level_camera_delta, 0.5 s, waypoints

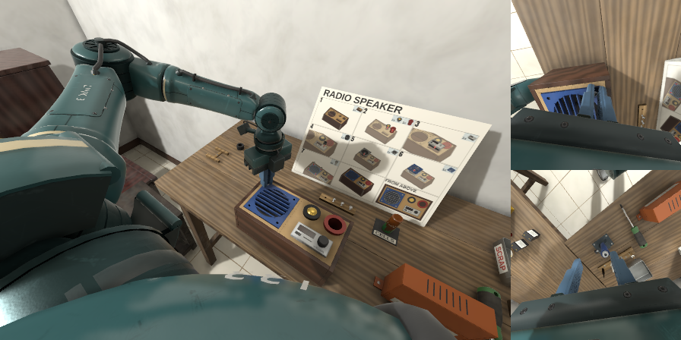R 531 257 -102, 0 100 1, -52 -1 85, 49. L 31 406 362, 0 100 0, 84 0 54, 8. Base. Head 37 45. Camera 1320, 0 71 71, 100 0 0

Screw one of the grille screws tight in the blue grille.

R500500500 L506500500500629500510 B500500500
